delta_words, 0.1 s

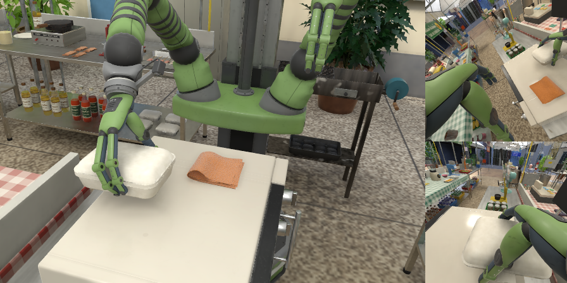R -120 392 576, 38 90 -24, -42 -6 -90, 115, tips 15 -25 142, 23 105 144, 6 105 144. L 209 185 700, 0 100 0, 26 0 97, 118, tips 15 27 141, 23 -110 144, 6 -110 144. Camera 722, 2 48 87, 100 -5 0

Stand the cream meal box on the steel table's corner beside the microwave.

R left 30 up 1 away 63 ccw 1 close 15t501517505i500487502m500491500 L right 0 tipaway 0
